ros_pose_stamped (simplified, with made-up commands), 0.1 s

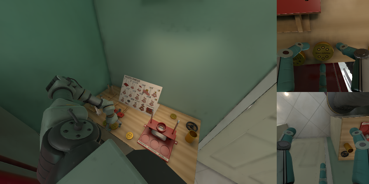R 399 -288 338, 0 0 -100, 37 93 0, 142, tips 0 -82 147, 71 41 147, -71 41 147. L 250 504 23, 0 0 -100, 60 -80 0, 77, tips 0 47 147, 41 -23 146, -40 -24 146. Base. Head 44 39. Camera 86 60 744, 56 53 -64, 69 -72 0
right_pose: {position: {x: 0.3994, y: -0.2875, z: 0.3384}, orientation: {x: -0.189, y: -0.982, z: 0.001, w: 0.001}}
right_gripper: {position: 0.1421}
right_thumb: {thumb_x: 0.0000, thumb_y: -0.0818, thumb_z: 0.1467}
right_index: {index_x: 0.0707, index_y: 0.0408, index_z: 0.1467}
right_middle: {middle_x: -0.0707, middle_y: 0.0408, middle_z: 0.1467}
left_pose: {position: {x: 0.2504, y: 0.5044, z: 0.0227}, orientation: {x: -0.950, y: -0.313, z: -0.001, w: 0.002}}
left_gripper: {position: 0.0773}
left_thumb: {thumb_x: 0.0000, thumb_y: 0.0466, thumb_z: 0.1466}
left_index: {index_x: 0.0406, index_y: -0.0233, index_z: 0.1463}
left_middle: {middle_x: -0.0402, middle_y: -0.0235, middle_z: 0.1464}
base: {forward: 0.0000, left: 0.0000, turn_left: 0.000}
head: {pan: 0.761, tilt: 0.687}

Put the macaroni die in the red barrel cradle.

right_pose: {position: {x: 0.3994, y: -0.2874, z: 0.3385}, orientation: {x: -0.189, y: -0.982, z: 0.001, w: 0.002}}
left_pose: {position: {x: 0.2513, y: 0.5041, z: 0.0149}, orientation: {x: -0.950, y: -0.313, z: -0.002, w: 0.001}}
left_gripper: {position: 0.0647}
left_thumb: {thumb_x: 0.0000, thumb_y: 0.0386, thumb_z: 0.1456}
left_index: {index_x: 0.0306, index_y: -0.0183, index_z: 0.1453}
left_middle: {middle_x: -0.0302, middle_y: -0.0175, middle_z: 0.1454}
